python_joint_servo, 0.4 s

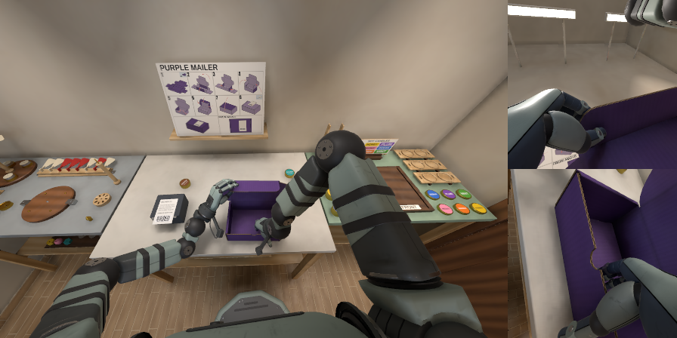R joints 107 2 26 119 18 33 -19, 376 -77 24, -18 -12 -98, 87 44 -21, 76, tips 13 -5 104, 17 83 106, 4 84 105, -11 84 102. L joints 44 36 85 90 -60 -24 -110, 497 18 219, 55 -83 -9, -15 0 -99, 0, tips 12 -35 103, 19 -47 106, 3 -46 106, -11 -45 103. Torso joints 775. Base. Camera 127 -8 726, 66 -8 -75, -11 -99 0
right.servo_j([1.873, 0.032, 0.447, 2.071, 0.322, 0.568, -0.338])
right.gripper.move(0.076)
right.move_thumb(0.013, -0.005, 0.104)
right.move_index(0.017, 0.083, 0.106)
right.move_middle(0.004, 0.084, 0.105)
right.move_ring(-0.011, 0.084, 0.102)
left.servo_j([0.762, 0.633, 1.481, 1.563, -1.046, -0.416, -1.914])
left.gripper.move(0.000)
left.move_thumb(0.012, -0.035, 0.103)
left.move_index(0.019, -0.047, 0.106)
left.move_middle(0.003, -0.046, 0.106)
left.move_ring(-0.011, -0.045, 0.103)
torso.move(0.775)
base.move(0.000, 0.000, 0.000)

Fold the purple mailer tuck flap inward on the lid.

right.servo_j([1.858, 0.025, 0.442, 2.044, 0.331, 0.517, -0.341])
right.move_thumb(0.013, -0.004, 0.104)
right.move_index(0.019, 0.075, 0.106)
right.move_middle(0.003, 0.093, 0.105)
right.move_ring(-0.010, 0.084, 0.102)
left.servo_j([0.738, 0.585, 1.491, 1.468, -1.085, -0.487, -1.905])
left.move_thumb(0.010, -0.040, 0.101)
left.move_index(0.017, -0.037, 0.102)
left.move_middle(0.004, -0.040, 0.103)
left.move_ring(-0.010, -0.038, 0.100)
torso.move(0.773)
